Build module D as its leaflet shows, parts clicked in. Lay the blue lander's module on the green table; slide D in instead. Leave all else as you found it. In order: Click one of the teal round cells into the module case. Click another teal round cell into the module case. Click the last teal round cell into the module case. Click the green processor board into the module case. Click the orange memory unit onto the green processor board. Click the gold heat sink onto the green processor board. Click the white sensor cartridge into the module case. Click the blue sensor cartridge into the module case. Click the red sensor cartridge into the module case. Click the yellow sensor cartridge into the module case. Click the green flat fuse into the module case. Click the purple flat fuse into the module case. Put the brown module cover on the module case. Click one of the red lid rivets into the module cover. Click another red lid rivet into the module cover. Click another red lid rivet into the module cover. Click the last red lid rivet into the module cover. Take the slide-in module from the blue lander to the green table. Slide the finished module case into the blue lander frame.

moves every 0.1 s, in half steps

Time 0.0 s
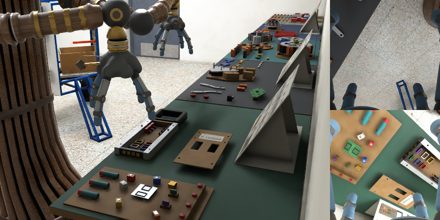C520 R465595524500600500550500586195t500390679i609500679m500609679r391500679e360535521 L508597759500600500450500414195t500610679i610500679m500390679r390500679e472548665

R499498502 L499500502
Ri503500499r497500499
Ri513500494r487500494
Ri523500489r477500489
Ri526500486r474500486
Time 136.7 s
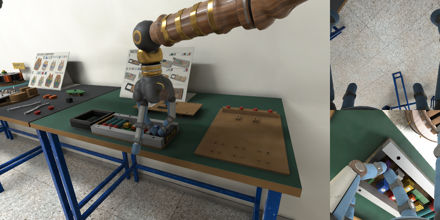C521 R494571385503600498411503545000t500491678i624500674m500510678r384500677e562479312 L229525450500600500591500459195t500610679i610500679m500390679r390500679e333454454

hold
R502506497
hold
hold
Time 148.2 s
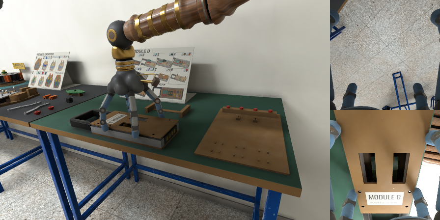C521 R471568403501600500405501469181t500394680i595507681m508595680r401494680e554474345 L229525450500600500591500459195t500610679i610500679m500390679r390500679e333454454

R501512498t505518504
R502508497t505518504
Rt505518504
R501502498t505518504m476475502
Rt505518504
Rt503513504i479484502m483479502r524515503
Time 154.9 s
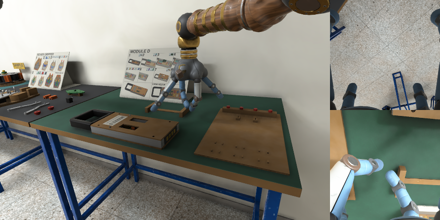C521 R524564422500600500463500593013t500482677i645500658m500515676r354500658e557484323 L229525450500600500591500459195t500610679i610500679m500390679r390500679e333454454

R532500509500524500500t500499501e499500506
R532500509500524500500e501498507
R530498508500524500500
R530498508501524498500
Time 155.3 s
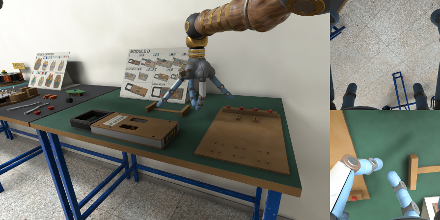C521 R531564424499600500479500598019t500480679i646500658m500519679r355500659e557484323 L229525450500600500591500459195t500610679i610500679m500390679r390500679e333454454

R530500508501524498500
R530500508500524500500
R530500508500524500500
R532498509503524499500
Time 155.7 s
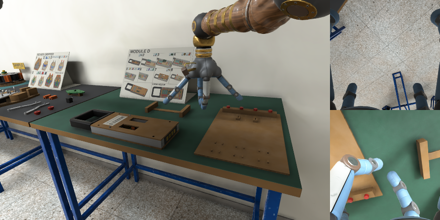C521 R538564427499600499501501600019t500481679i646500658m500519679r355500659e556485324 L229525450500600500591500459195t500610679i610500679m500390679r390500679e333454454

R530498508503524499500
R530500508500524500500
R529500510500524500500
R528500507501524498500e498496512
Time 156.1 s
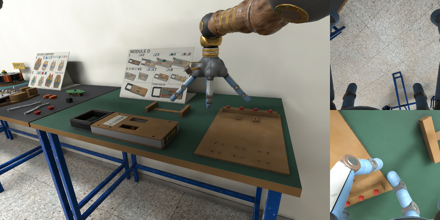C521 R545564429499600500520500598019t500481679i646500658m500519679r355500659e555486325 L229525450500600500591500459195t500610679i610500679m500390679r390500679e333454454

R527500506501524498500
R527500506500524500500
R527500506500524500500
R524498507503524499500
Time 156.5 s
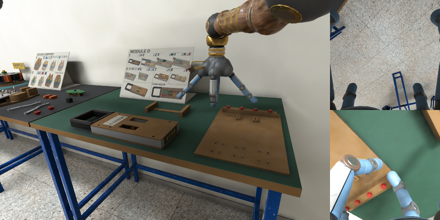C521 R551564431499600500538501592019t500481679i646500658m500519679r355500659e555486327 L229525450500600500591500459195t500610679i610500679m500390679r390500679e333454454

R524500507501522498500
R534502510500520500500
R543504513500520500500
R546506512500516500500
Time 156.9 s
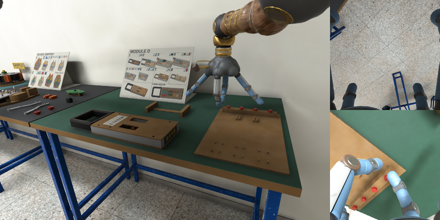C521 R558565434499600500553501585019t500481679i646500658m500519679r355500659e554486330 L229525450500600500591500459195t500610679i610500679m500390679r390500679e333454454

R541506512503514499500e501488523
R534504510503512499500
R527504506501510498500
R517502503
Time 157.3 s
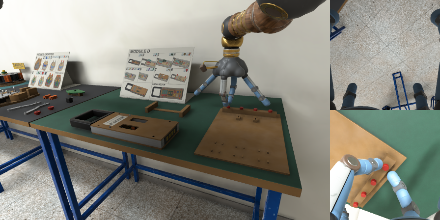C521 R566567437499600500561500579019t500481679i646500658m500519679r355500659e554484333 L229525450500600500591500459195t500610679i610500679m500390679r390500679e333454454

hold
hold
hold
R499506497t500498500m500503500
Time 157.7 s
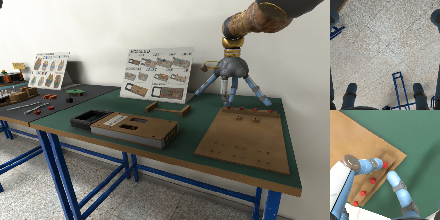C521 R566567437500600500561500579019t500481679i646500658m500519679r355500659e554484333 L229525450500600500591500459195t500610679i610500679m500390679r390500679e333454454

R499514497
R499516497
R499512497t500502500m500497500
R499510497t500504500m500496500
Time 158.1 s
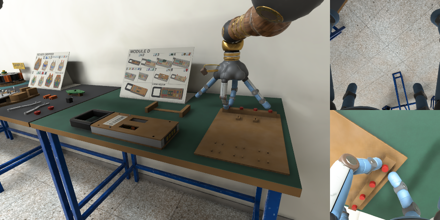C521 R566570437500600500561500579022t500479679i646500658m500521679r355500659e553485334 L229525450500600500591500459195t500610679i610500679m500390679r390500679e333454454

R499510497t500504500m500495500
Rt500504500m500495500
R501502498t500501499m500497498
Rt500504497i498500502m500493495r501500501
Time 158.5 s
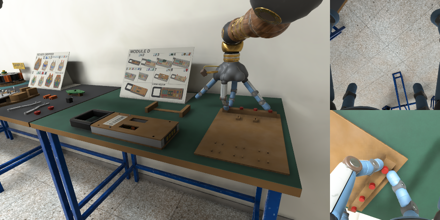C521 R566571437500600500561500579016t500482679i646500658m500517679r355500659e552485334 L229525450500600500591500459195t500610679i610500679m500390679r390500679e333454454

Ri496500503r503500503
Rt500506498i495500504m499493498r504500503
Ri496500503m499494498r504500503
Rt500504498i493500505m499493497r504500503
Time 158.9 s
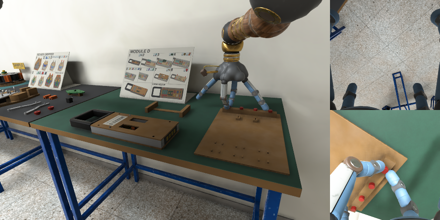C521 R566571437500600500561500579009t500486677i641500662m501515678r360500662e552485334 L229525450500600500591500459195t500610679i610500679m500390679r390500679e333454454

R500502496t500503498i492500506m499492496r507500505
Rt500504498i492500506m499491495r508500506
R500498496t500505497i492500505m499490494r508500506
R500494496t500506497i493500505m499489494r508500505
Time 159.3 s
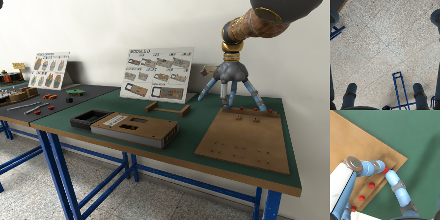C521 R566571437500600500561500579009t500486677i630500669m501515678r368500669e553485334 L229525450500600500591500459195t500610679i610500679m500390679r390500679e333454454

R500480496t500507497i493500504m499487493
R496464495t500507496i493500504m499486492r505500503
R482458492t500509495m500485491r506500503
R461460487i494500503r507500504e508492493
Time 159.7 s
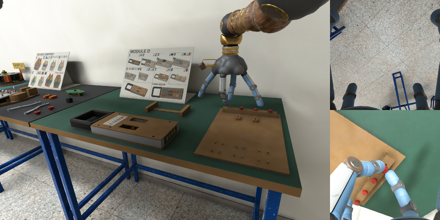C521 R564564436500600501561499579008t500486677i623500673m500514677r375500672e554484332 L229525450500600500591500459195t500610679i610500679m500390679r390500679e332454454

R436474480i494500503r506500503e502504488
R415490475i494500503r506500503e493520484
R406498472e487528486
R404500471e484528488
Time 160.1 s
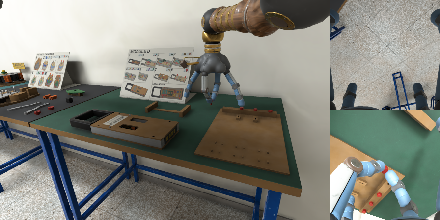C521 R547561432501600501561499579008t500486677i617500677m500514677r382500676e553488327 L229525450500600500591500459195t500610679i610500679m500390679r390500679e333454454

R404500471e483526493
R403500473e481526496
R406500472i499500500m500486492r502500500e480526498
R406500472e478526502
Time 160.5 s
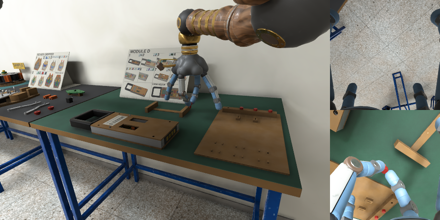C521 R522561425501600501562499579008t500486677i616500677m500514677r384500677e550494324 L229525450500600500591500459195t500610679i610500679m500390679r390500679e333454454

R406500472e476526505
R404500471e475526507
R404500471e475526511
R406500472e473526515
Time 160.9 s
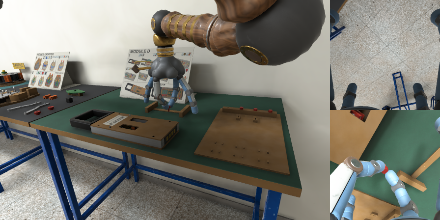C521 R503561420500600501562499579008t500486677i616500677m500514677r385500677e544500324 L229525450500600500591500459195t500610679i610500679m500390679r390500679e333454454

R406498472e471524515
R404498471e467524518
R406500472e471518523
R403500473e488498537
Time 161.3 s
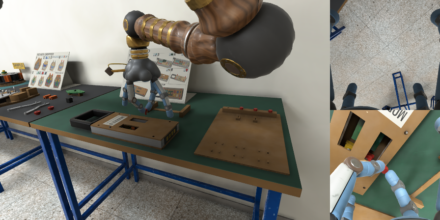C521 R479561413500600501562499579008t500486677i616500677m500514677r385500677e538506327 L229525450500600500591500459195t500610679i610500679m500390679r390500679e333454454

R406500472e489496540
R407500473e486494545
R404500471e483492550
R406500472e470504545
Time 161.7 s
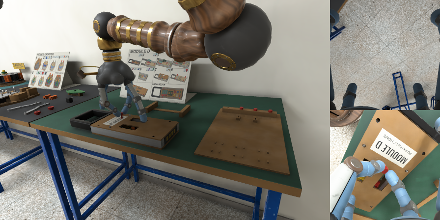C521 R457561408501600500562499579008t500486677i616500677m500514677r385500677e535504337 L229525450500600500591500459195t500610679i610500679m500390679r390500679e333454454

R410502472e460514537
R418506474e473496547
R439506482e485490542
R463504488e484500523
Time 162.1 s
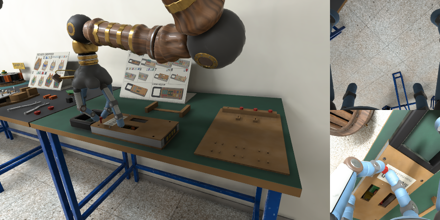C521 R441562403501600500562499579008t500486677i616500677m500514677r385500677e529504346 L229525450500600500591500459195t500610679i610500679m500390679r390500679e333454454

R482502492e489504507
R494500494t500510494m501487492e496502502
R499500497501500503500
hold
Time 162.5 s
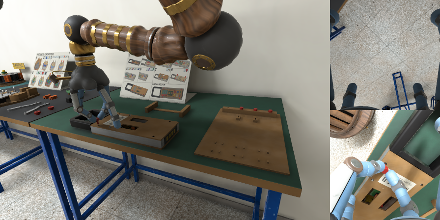C521 R440563403499600500562500579008t500486677i616500677m501514677r385500677e527505347 L229525450500600500591500459195t500610679i610500679m500390679r390500679e333454454

R501498498
hold
hold
R500500496504502498500
R499500497506502497500
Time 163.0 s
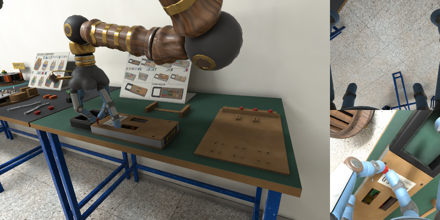C521 R440563403500600502562499578008t500486677i616500677m501514677r385500677e527505347 L229525450500600500591500459195t500610679i610500679m500390679r390500679e333454454

R498504496506500497500
R500506496
R500508496
R501510498
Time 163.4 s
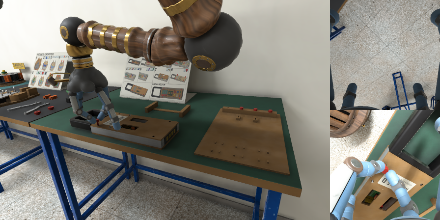C521 R439564403502600504562496578008t500487677i616500677m501514677r385500677e527505346 L229525450500600500591500459195t500610679i610500679m500390679r390500679e333454454

R501510498
R502512497
R504512498
hold
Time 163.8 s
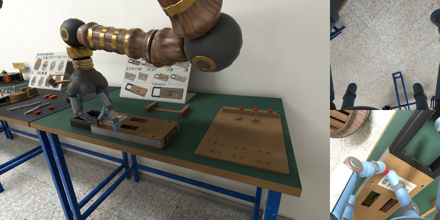C521 R439566403502600504562496578008t500487676i616500677m501515677r385500677e527506346 L229525450500600500591500459195t500610679i610500679m500390679r390500679e333454454

hold
hold
Rm499485492
hold
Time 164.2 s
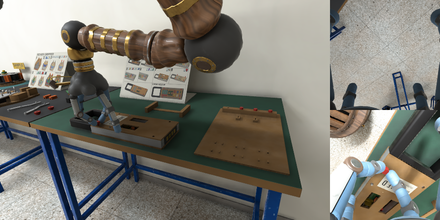C521 R439566403502600504562496578008t500487676i616500677m501515677r385500677e527506346 L229525450500600500591500459195t500610679i610500679m500390679r390500679e333454454

Rt500504498m499492497
Rt500501500m501500500
Rt500499500m501501500
Rt500499499m500502499
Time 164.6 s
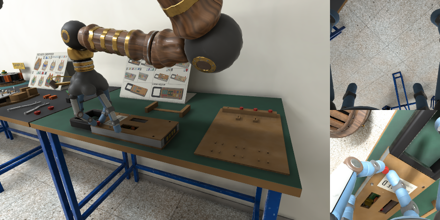C521 R439566403502600504562496578011t500486677i616500677m501517678r385500677e527506346 L229525450500600500591500459195t500610679i610500679m500390679r390500679e333454454

Rt500498499m500501499
Ri502500499m500501499r498500499
Rt500498500i504500498m500501500r496500498
Rt500498501i511500494r489500495
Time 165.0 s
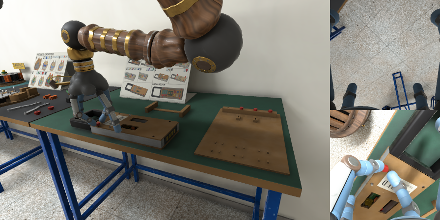C521 R439566403502600504562496578014t500484676i617500676m501518677r383500676e527506346 L229525450500600500591500459195t500610679i610500679m500390679r390500679e333454454

Rt500497502i516500491m499502501r481500490
Rt500497502i517500490m499502501r483500490
Ri514500491m499502501r485500490
Rt500498501i512500492r488500491
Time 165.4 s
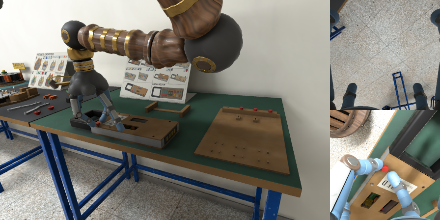C521 R439566403502600504562496578019t500481678i635500666m500519678r364500665e527506346 L229525450500600500591500459195t500610679i610500679m500390679r390500679e333454454

Ri510500492m500501501r491500493
hold
Rr497500497
R499494497
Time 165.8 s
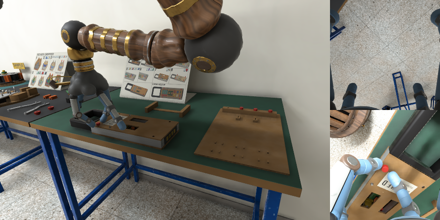C521 R439566403502600504562496578021t500480679i642500661m500520679r356500659e527506346 L229525450500600500591500459195t500610679i610500679m500390679r390500679e333454454

R501486498497500501500i503500497
R501484498t500505500i505500495m500494500
R503488499495500502500
Rt500505500m500494500
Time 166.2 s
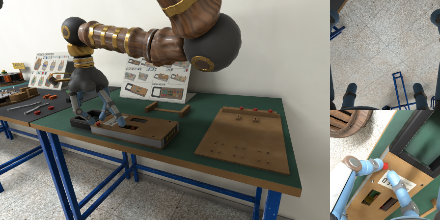C521 R439564403501600501562498578014t500483679i640500663m500517680r354500657e527506347 L229525450500600500591500459195t500610679i610500679m500390679r390500679e333454454

R501498498497500501500t500505500m500494499
Rt500505500m500494499
Rt500505500m500494500
R501504498t500505500m500495500
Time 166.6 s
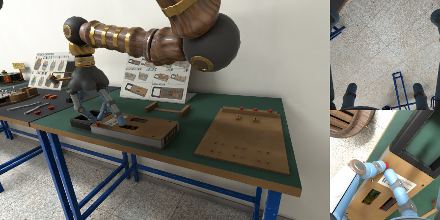C521 R439564403501600500562500578002t500489679i640500663m500511679r354500657e527506347 L229525450500600500591500459195t500610679i610500679m500390679r390500679e333454454

R501510498t500505500m500495500
R502514497t500504498i505500496m500494497r501500501
R500516496t500507496i502500498m500489494r505500504e500498500
R500518496t500510495i497500502m500486492r508500506
